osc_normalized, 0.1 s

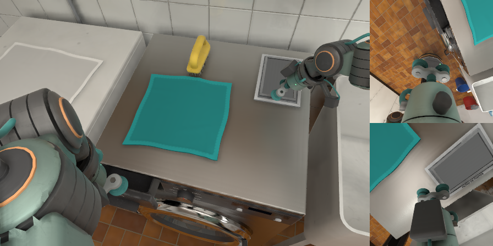R 736 -376 928, 43 16 -89, 35 -94 1, 40. L 623 126 1114, 0 0 -100, 0 -100 0, 40. Camera 441 45 1499, 50 -20 -84, -48 -87 -8

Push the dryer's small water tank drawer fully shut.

[0.000, 0.000, 0.000, 0.000, 0.000, 0.000, -1.00, 0.009, 0.009, -0.033, -0.021, -0.034, -0.014, -1.00]
